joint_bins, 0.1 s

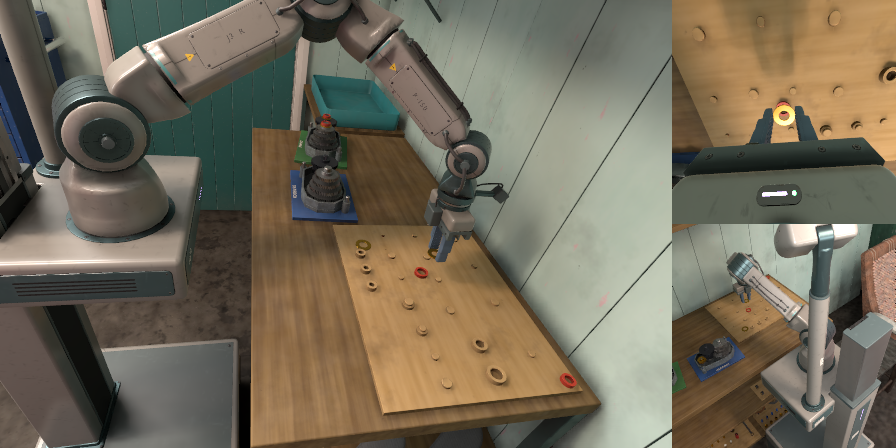R joints -21 57 -41 86 45 51 -32, 662 -47 865, 7 0 -100, -4 -100 0, 31. Torso joints 536. Base. Camera 262 -574 1341, 24 77 -59, 97 -19 15

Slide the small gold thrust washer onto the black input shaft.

119 122 129 138 127 124 124 0 128 128 128 128
